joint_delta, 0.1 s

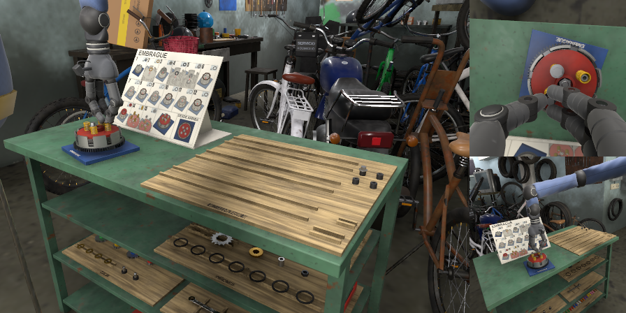R joints 82 9 -94 85 -84 -8 96, 751 120 113, 0 0 -100, 35 94 0, 0, tips 0 -12 176, 15 8 177, -15 9 177. Torso joints 784. Base. Camera -171 -511 403, 90 24 -37, 25 -97 0

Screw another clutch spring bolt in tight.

R495499502499499495750500t500507497i500496499m500497499 T501
